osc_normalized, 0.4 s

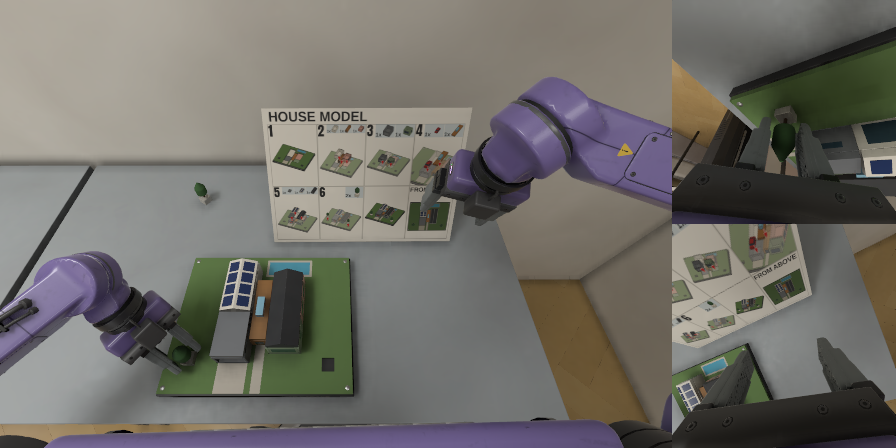R 424 -200 1043, 28 4 -96, -25 -96 -11, 80. L 253 265 857, -27 -38 -88, 81 -58 0, 33. Base. Head -1 55. Camera 122 -2 1435, 57 -1 -82, -3 -100 0

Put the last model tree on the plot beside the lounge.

[0.000, 0.000, 0.000, 0.000, 0.000, 0.000, -0.71, 0.030, 0.006, 0.270, 0.012, -0.003, 0.013, 0.29, 0.000, 0.000, 0.000, 0.000, 0.000]
